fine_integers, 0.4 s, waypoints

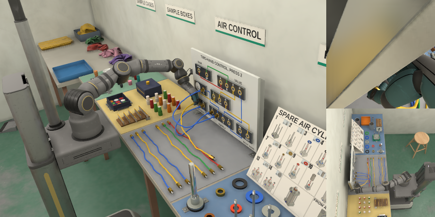R 637 21 91, 14 -1 -99, -5 -100 0, 7, tips 14 30 104, 19 49 106, 3 49 104. Base. Camera -82 -1285 881, 33 81 -48, 89 -44 -12
63707,2073,9078,31275,-729,2170,683,1407,2960,10360,1939,4928,10553,303,4878,10442,0,0,0

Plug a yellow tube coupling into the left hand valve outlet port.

63678,2120,9149,31280,-743,2249,974,1411,2852,10362,1920,5165,10565,321,5024,10436,-22,47,1
